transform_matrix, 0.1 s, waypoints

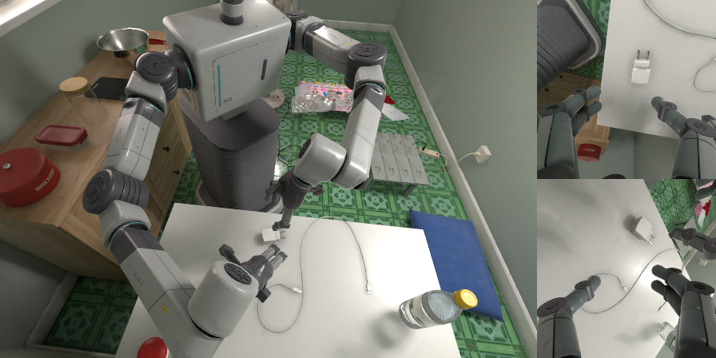R 623 -311 111, -15 45 -88, -7 88 47, 70, tips 0 -45 145, 12 43 147, -12 43 146. L 518 -197 116, -21 -27 -94, 85 -53 -4, 69, tips 0 44 145, 12 -43 147, -12 -43 147. Camera 747 -425 697, -45 39 -80, 63 78 3
right matrix: -0.987 -0.071 -0.147 0.623 -0.131 0.882 0.453 -0.311 0.097 0.466 -0.879 0.111; gripper: 0.070; thumb: 0.000 -0.045 0.145; index: 0.012 0.043 0.147; middle: -0.012 0.043 0.146
left matrix: 0.492 0.846 -0.207 0.518 0.803 -0.533 -0.266 -0.197 -0.335 -0.035 -0.941 0.116; gripper: 0.069; thumb: 0.000 0.044 0.145; index: 0.012 -0.043 0.147; middle: -0.012 -0.043 0.147

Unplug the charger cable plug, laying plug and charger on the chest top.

right matrix: -0.987 -0.080 -0.141 0.624 -0.136 0.883 0.449 -0.311 0.088 0.463 -0.882 0.110; gripper: 0.072
left matrix: 0.493 0.845 -0.208 0.506 0.803 -0.534 -0.265 -0.193 -0.335 -0.036 -0.942 0.131; thumb: 0.000 0.043 0.145
